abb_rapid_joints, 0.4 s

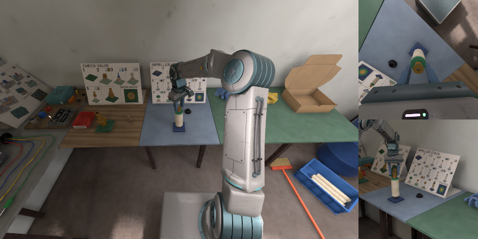R joints 7 37 36 89 156 -61 168, 592 158 987, 0 0 -100, -73 69 0, 39. Torso joints 515. Camera 3 151 1526, 67 1 -74, 1 -100 0
MoveAbsJ [7.4,37.3,35.6,89.4,156.1,-61.0,167.6], vmax, fine, tool0;
g_MoveTo 38.9;
Set_torso [515.3];

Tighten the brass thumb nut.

MoveAbsJ [12.4,39.8,43.9,89.1,150.0,-63.2,140.8], vmax, fine, tool0;
